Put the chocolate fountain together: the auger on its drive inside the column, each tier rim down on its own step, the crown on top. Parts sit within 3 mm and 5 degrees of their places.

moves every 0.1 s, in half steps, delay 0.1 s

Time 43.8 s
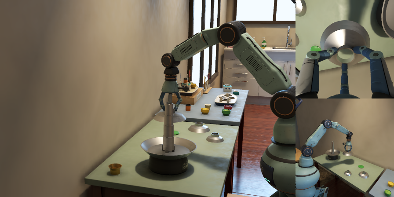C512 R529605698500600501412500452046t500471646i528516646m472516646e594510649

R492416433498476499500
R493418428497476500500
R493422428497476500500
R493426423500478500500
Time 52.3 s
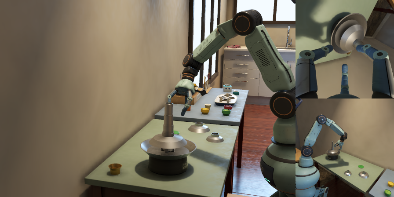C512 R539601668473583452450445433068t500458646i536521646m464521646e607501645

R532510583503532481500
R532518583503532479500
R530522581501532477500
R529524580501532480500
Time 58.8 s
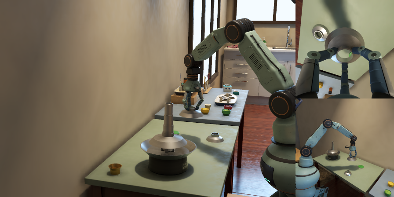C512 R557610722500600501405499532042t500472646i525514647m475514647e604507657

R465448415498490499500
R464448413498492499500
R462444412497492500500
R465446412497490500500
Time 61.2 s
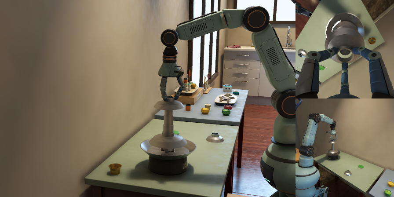C512 R523579632500600500400500502041t500472646i525515647m475514647e608497624

R498516499
R498522499
R500528500
R500538500
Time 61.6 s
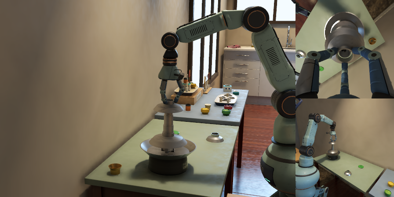C512 R523584632499600500400499502041t500472646i525515647m475514647e607498624

R500544500i485492494m516494494
R500540500
R502532501
R500524500
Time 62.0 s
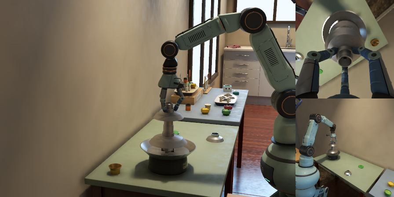C512 R523593632499600500400499501041t500472646i525515647m475515647e605499624

R501524498
R500532500
R502538501
R500536500
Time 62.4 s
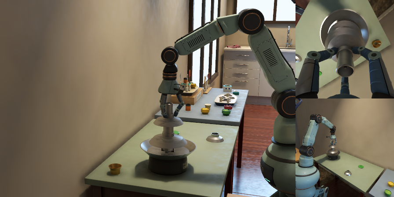C512 R523600632499600500400499501042t500472646i526515647m475515647e602500624

R500530500
R500522500
R500516500
hold
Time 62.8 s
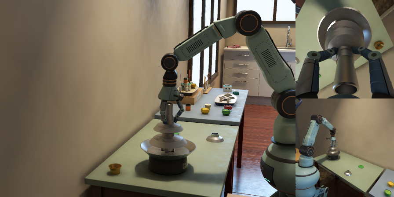C512 R523605632499600500400499501042t500472646i526515647m475515647e600501624

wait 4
R500502500t500505498i492497497m508496497
Rt500501500i499500500m501500500
Rt500498500i502501500m498501500
R500500500t500496500i503502500m497502500
Rt500494500i504502500m495503500
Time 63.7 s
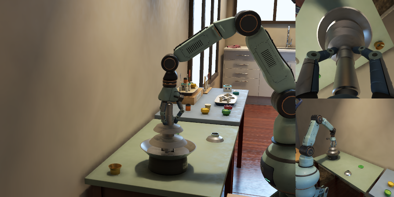C512 R523605632499600500400499501047t500470646i528516647m473516647e600501624

Rt500495500m496502500
hold
Rm499500500
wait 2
R500492500
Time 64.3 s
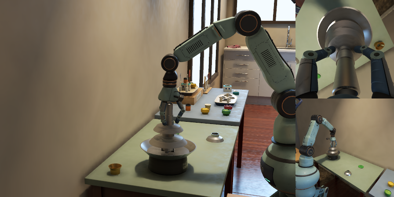C512 R523605632499600500400499501055t500465646i531518647m469518647e600501624

R500478500
R500458500
R500436500
R500422500
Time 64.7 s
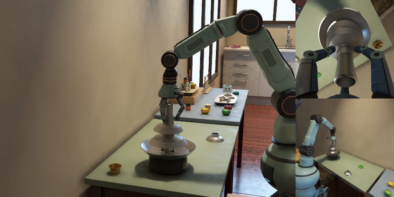C512 R523598632499600500400499501055t500465646i531518647m469518647e604499624

R500416500
R500428506502502504500t500496500i503502500m496502500
R501450517503504508500
R501470533504508517500
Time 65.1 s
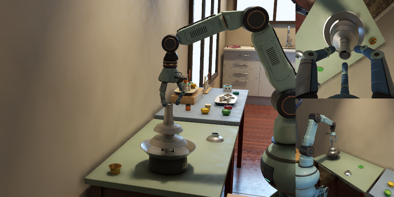C512 R523582633496600501400496502059t500463646i532518647m468519647e610496624

R501490548506512524500
R503500558509516529500
R502500562510518532500
R502500562510516532500
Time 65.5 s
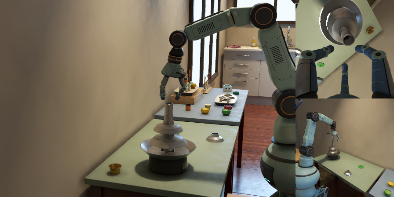C512 R522579644478597506403477512063t500461646i534519647m466520647e619493624

R504502564512516532500
R504504564512518532500
R505504565512516532500
R508508567514516530500
